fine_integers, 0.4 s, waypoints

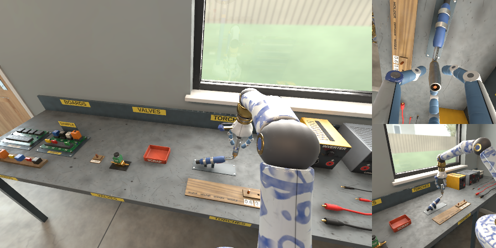R 585 21 181, 2 -2 -100, 95 -30 2, 38, tips 0 -27 146, 24 13 146, -24 14 146. Base. Camera 26 166 710, 78 14 -60, 17 -99 0
58468,2068,18117,25099,18463,51,3842,0,-2701,14604,2366,1331,14626,-2380,1373,14617,0,0,0

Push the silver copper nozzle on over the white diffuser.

58496,2091,21047,25097,18462,55,4050,0,-2864,14604,2465,1432,14626,-2549,1443,14642,-15,-2,0
